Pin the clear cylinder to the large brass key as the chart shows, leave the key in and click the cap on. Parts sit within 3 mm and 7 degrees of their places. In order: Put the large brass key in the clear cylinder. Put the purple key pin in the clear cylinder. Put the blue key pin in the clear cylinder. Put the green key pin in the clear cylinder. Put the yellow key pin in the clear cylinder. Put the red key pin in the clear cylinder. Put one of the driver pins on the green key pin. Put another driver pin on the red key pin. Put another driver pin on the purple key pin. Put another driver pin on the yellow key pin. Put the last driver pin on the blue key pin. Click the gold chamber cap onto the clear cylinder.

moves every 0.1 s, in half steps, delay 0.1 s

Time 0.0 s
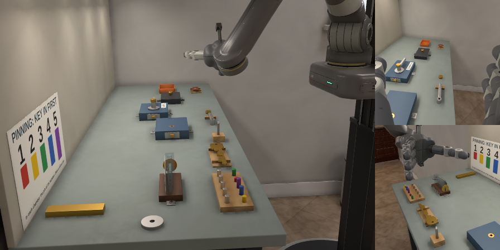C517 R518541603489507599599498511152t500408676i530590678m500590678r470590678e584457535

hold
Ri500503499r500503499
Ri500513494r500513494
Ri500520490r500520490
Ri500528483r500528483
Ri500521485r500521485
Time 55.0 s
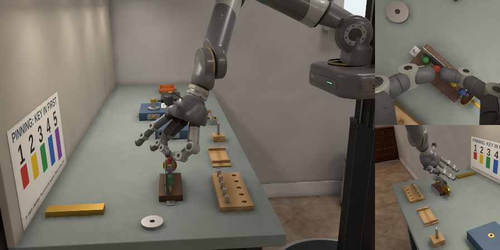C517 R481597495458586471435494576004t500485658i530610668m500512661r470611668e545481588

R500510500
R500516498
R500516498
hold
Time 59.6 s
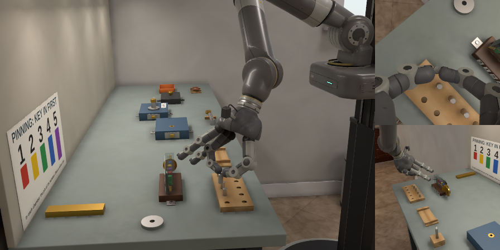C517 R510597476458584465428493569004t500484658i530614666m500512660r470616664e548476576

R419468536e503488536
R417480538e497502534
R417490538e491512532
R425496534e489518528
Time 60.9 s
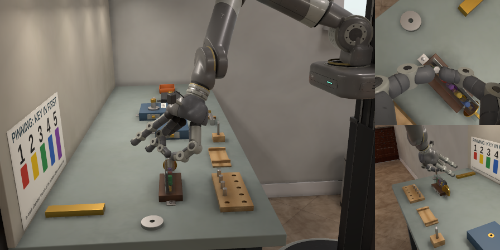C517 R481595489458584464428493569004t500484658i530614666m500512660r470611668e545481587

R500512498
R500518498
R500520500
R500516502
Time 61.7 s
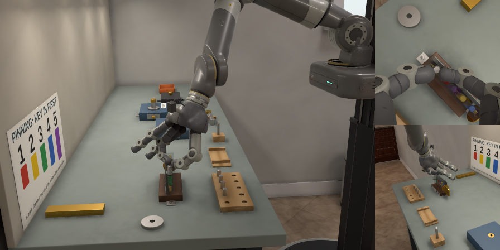C517 R481600489458584464428493569004t500484658i530614666m500512660r470611668e543484585

hold
R500498500t500501499m500498499
R500494500t500500501m500499500
R506478498t500498500m500502500
R518464496t500497500m500503500
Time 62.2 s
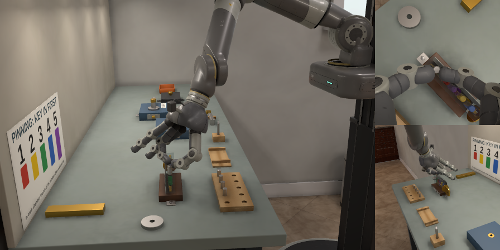C517 R481599489458584464428493569005t500484658i530614666m500512660r470611668e544482586

R548468493i500503498m500505500r500503498
R578480488i500507495r500508494e522462493
R592496482500500498500i500508494r500511492e518470488
R596510482r500510493e512480482
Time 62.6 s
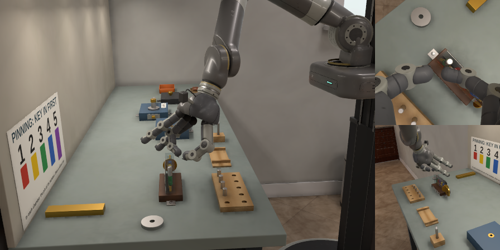C517 R494593486458584464428494569012t500481658i530618663m500516660r470615664e549474584

R592526484i500505496r500506495e502496480
R584540486502500498500r500503497e493516480
R562556490i500502498r500503498e480538482
R538566493r500503497e472552485
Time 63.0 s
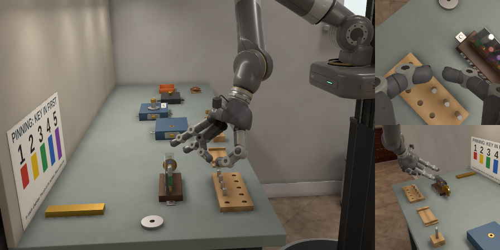C517 R513600483459584465428494569012t500481658i530623659m500517660r470621661e547477580

R518560496i500503497r500503497
R506550500
R500534500
R500524500
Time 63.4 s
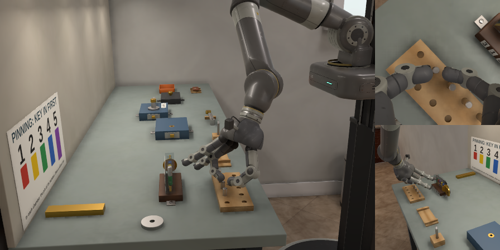C517 R517612482460585465428494569012t500481658i530622660m500517660r470624657e543486578

hold
hold
hold
hold
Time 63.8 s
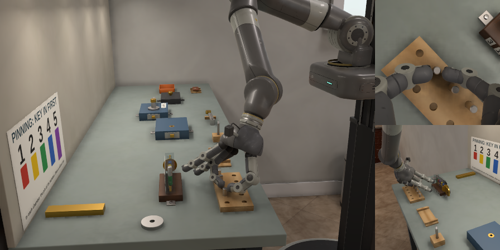C517 R517614482460584465428494569012t500481658i530622659m500517660r470624657e542488578

Rt500504500i500503497m500496500
Rt500505500m500495500
Rt500505500m500495500
Rt500504500i500503497m500495500
Rt500500499m500499499
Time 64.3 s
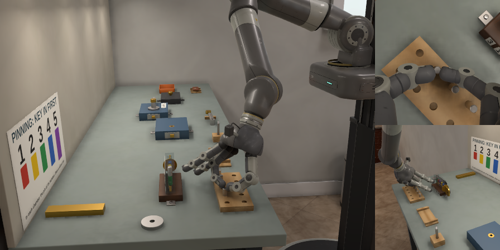C517 R517614482460584465428494569004t500485659i530621660m500513661r470624657e542487578

R500502500t500501498i500501499m500496497r500497503
R500498500i500499501r500493506
R500478500i500498502m500496498
R496454502t500503499i500498501e516462510
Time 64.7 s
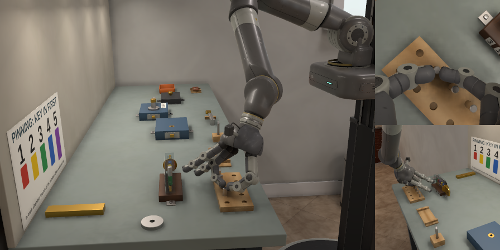C517 R517613482460584465428494569005t500484658i530619662m500512660r470619662e543486578

R482430508i500498501r500495503e528440517
R462418513i500498501r500495503e535432521
R437430520i500495504r500495504
R415452528i500494504
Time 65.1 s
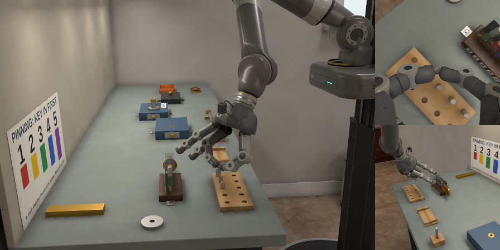C517 R509597485459584465428494569004t500485658i530616664m500512660r470613666e549473582

R401468532e505492526
R401480534e491512530
R411492532r500501499
R427500526
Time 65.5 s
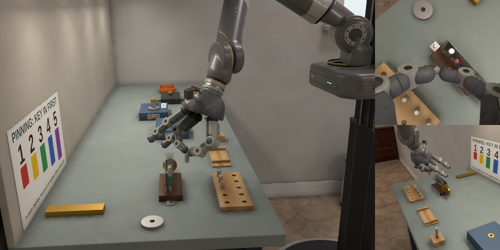C517 R488592492460585465428494569004t500485658i530611668m500512660r470612668e549474588

R454510517
R476516509r500499501
R492512504
R500504500
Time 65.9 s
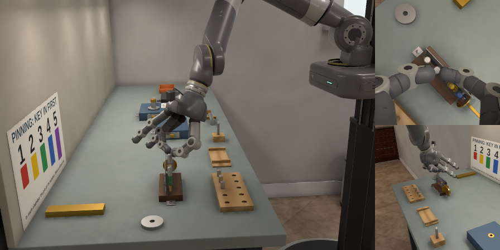C517 R481595495460585465428494569004t500485658i530611668m500512660r470612667e546478590

Rr500501499
hold
R500500500
R498506500r500499500
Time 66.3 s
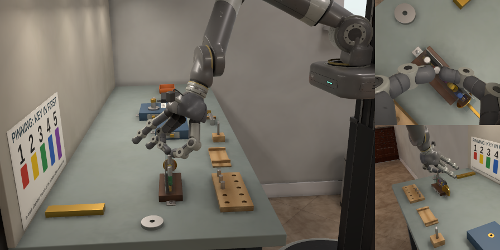C517 R481595495460585465428494569004t500485658i530611668m500512660r470613667e546478589

R498512500
R500516500
R500518500
R500518500
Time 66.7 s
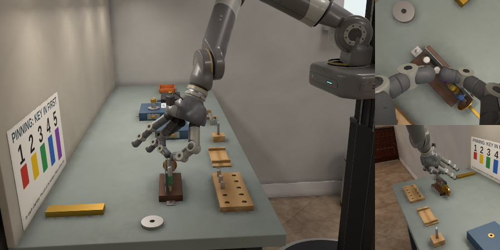C517 R481598494460585465428494569004t500485658i530611668m500512660r470611667e545480588

R500514500
hold
R500500500
hold
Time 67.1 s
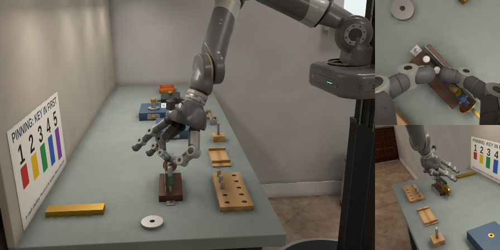C517 R481600494460585465428494569004t500485658i530611668m500512660r470611667e545481588

hold
Rt500502499m500497499r500499501
R502494500t500501500m500499500r500500501
R506478500t500499500m500501500r500500499
R516464500t500497500m500502500r500500499
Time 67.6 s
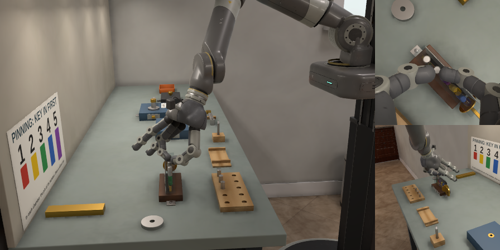C517 R481598494460584465428494569005t500485658i530611668m500513661r470611668e546479588

R548468499t500496500m500504500r500500499e522462505
R578480496i500506496r500507496e526458499
R594496494i500510493r500510493e524464495
R596510494i500511492r500509493e516478494
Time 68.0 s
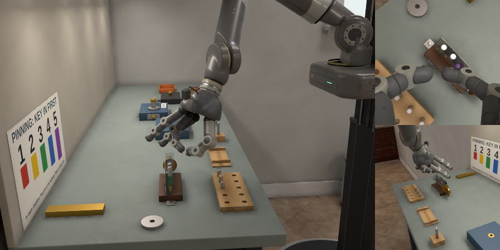C517 R496593494459584465428494569012t500481658i530616664m500516661r470617663e551471588

R592528494i500508494r500507494e500498494
R584542494r500505496e486520496
R562558496i500502498e472542495
R536566499e466556495
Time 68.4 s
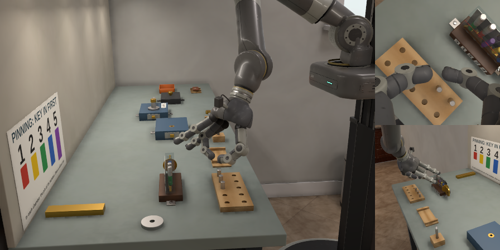C517 R514602492459584465428494569012t500481658i530623658m500516661r470624657e548475587

R518560498i500502498e468556497
R508550500e476548499
R500534500e484534500
R500524500e490522500
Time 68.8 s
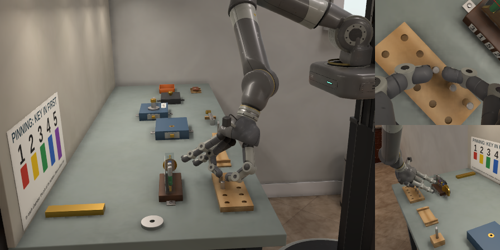C517 R516613492460585465428494569012t500481658i530622659m500516661r470624657e543485587

Re496510500
R500504502i500503497
hold
hold
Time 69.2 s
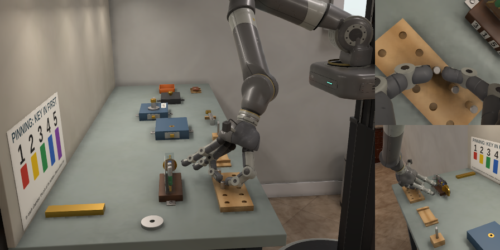C517 R516615492460584465428494569012t500481658i530622659m500516661r470624657e542487587

Rt500505499i500502498m500495499
Rm500494499
Rt500505500
Rt500499500m500499500
Rt500500499i500502498m500497498r500497502
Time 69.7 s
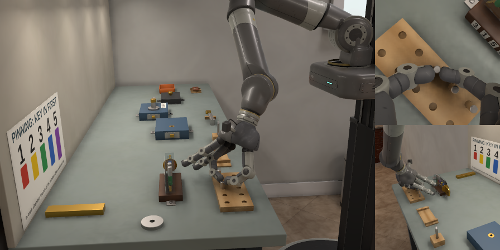C517 R516615492460584465428494569005t500484658i530621660m500513660r470624657e542487587

Ri500499501r500493506
R500496500t500502499i500498502m500497499r500492506
R500478500i500498502r500494505
R498454500i500498502r500493505
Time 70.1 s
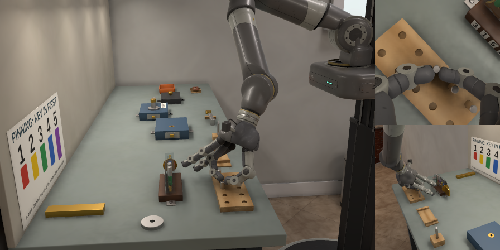C517 R516614492460585465428494569005t500484658i530619662m500512660r470617663e543485587

R484432504e534434505
R464420507r500496503e542426507
R436430514e538440507
R414448518e526464507
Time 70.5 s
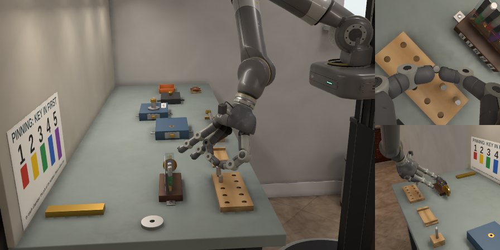C517 R510599494459584465428494569005t500484658i530617663m500512660r470612667e551471588

R403468522e510488506
R401482524e496506510
R411490520i500499501r500499500e486522514
R428500518
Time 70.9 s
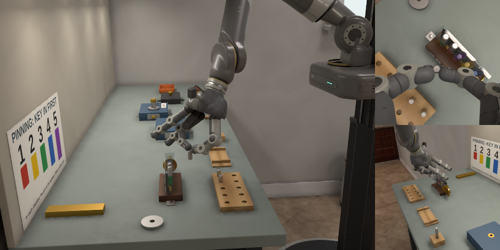C517 R489593498460585465428494569005t500484658i530617663m500512660r470611667e551471590

R454510511
R476516505
R492512502
hold
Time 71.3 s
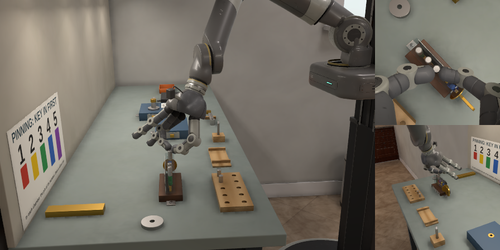C517 R480595500460585465428494569005t500484658i530616664m500512660r470610668e548476592

hold
hold
hold
R500502502
R502502504
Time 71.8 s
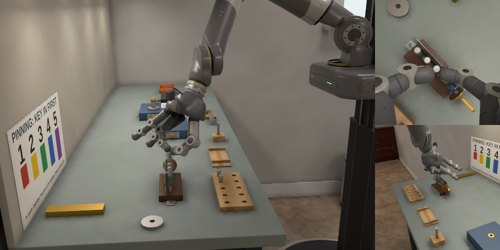C517 R480595500460584465428494569005t500484658i530616664m500512660r470610667e548476591

R502506504
R500510502
R500516500
R500520500
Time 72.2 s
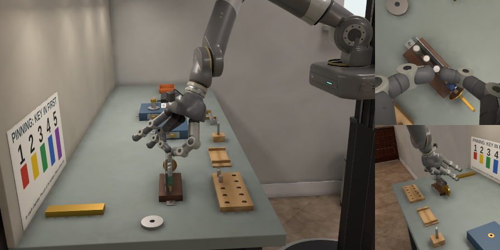C517 R481597501460584465428494569004t500484658i530616664m500512660r470610667e548477591

R500518500
R500512500
hold
hold
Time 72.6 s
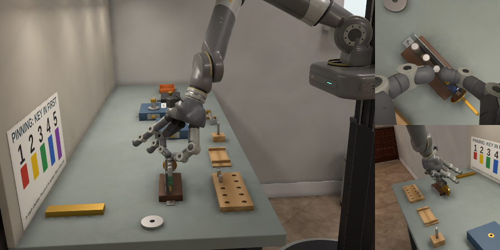C517 R480601501460585465428494569004t500484658i530616664m500512660r470610667e547478590

Rm500498499
R502496500t500501500m500499500
R516486500t500499500m500501500
R536478501t500497500m500502500
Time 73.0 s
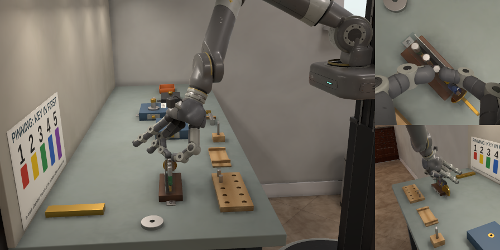C517 R481600501460585465428494569005t500484658i530616664m500512660r470610667e548477590

R566484502t500496500i500501499m500505500r500502499e520466504
R592500504502498500500t500498500i500504496r500508495e518472508
R602512507i500506495r500510493e512484512
R600522504502500498500i500509492r500509493e502500514
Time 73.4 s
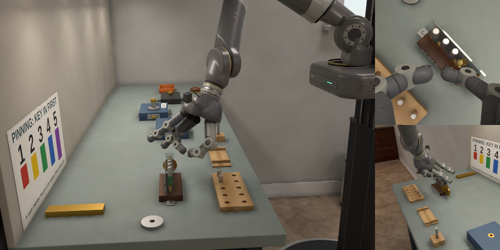C517 R497598502460585465427493568012t500481658i530616665m500516660r470615664e551471592

R588538504r500507494e486522512
R570552504i500505496e474544509
R542554501i500505496e472548507
R516550500e474548503
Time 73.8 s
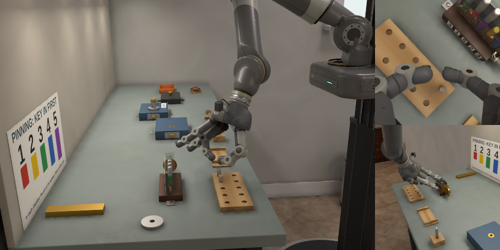C517 R515607502460585466427493568012t500481658i530622659m500517660r470623658e547478595

R504540500r500501499e480540502
R500528500e486528502
R500514502
hold
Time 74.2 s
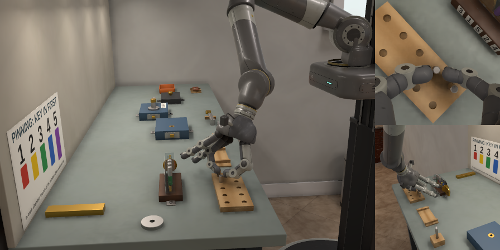C517 R516615502460585466427494568012t500481658i530623658m500517660r470624657e543485595

hold
hold
Rt500505500m500495500
hold
Rt500505500m500495500
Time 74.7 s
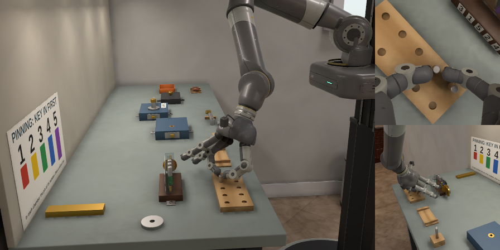C517 R516615502460585466427494568008t500483658i530623658m500515660r470624657e544485595

Rt500504500m500494500
Rt500500499i500501499m500497498r500499501
Ri500498502m500497497r500495504
R498490500t500501498i500496503r500494505
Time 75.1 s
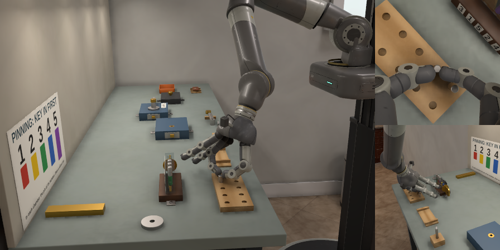C517 R516615502460585466427494568004t500484659i530623659m500512661r470624657e544485595

R498468500t500503498i500496503m500497498r500494505
R492442502i500497502m500497499r500495504
R476422501r500494504e544424495
R452424505i500503498r500494504e546428493
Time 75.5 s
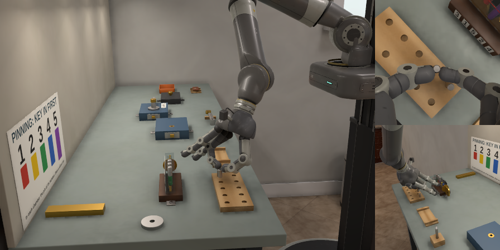C517 R514606503460585466427494569005t500484658i530614666m500512660r470617663e550473595

R426440508e536446487
R408458510i500504497r500497503e520470487
R400474511e502496492
R406486512e488516502
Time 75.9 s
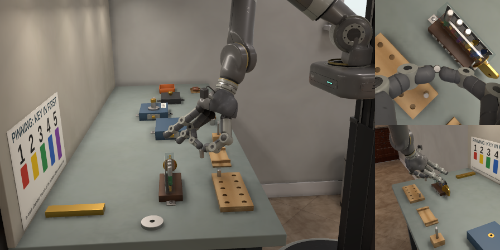C517 R497594505460585466427494569005t500484658i530616665m500512660r470612667e555466592

R420496510e480530511
R440506510
R466514507
R486514502
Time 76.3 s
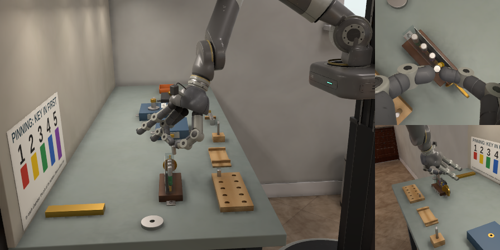C517 R481594507461585466427494568005t500484658i530616664m500512660r470611668e550473595

hold
hold
hold
hold
